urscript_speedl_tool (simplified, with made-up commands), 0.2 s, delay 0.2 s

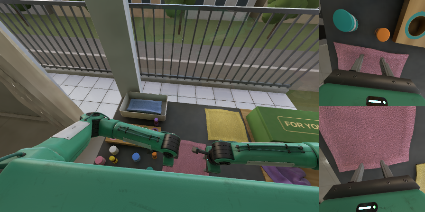R 246 685 138, -1 100 0, 15 0 99, 50. L 45 683 164, 0 100 -1, 15 1 99, 50. Base. Head 5 52. Camera 723, 0 79 61, 100 0 0

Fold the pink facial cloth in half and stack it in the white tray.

right: speedl(in_tool([0.001, -0.002, 0.040, 0.01, 0.00, -0.02]), a=5)
right: rq_move(138)
left: speedl(in_tool([0.000, -0.002, 0.040, 0.01, 0.01, -0.04]), a=5)
left: rq_move(138)
set_base([0.000, 0.000, 0.00])
set_head([0.00, 0.00])
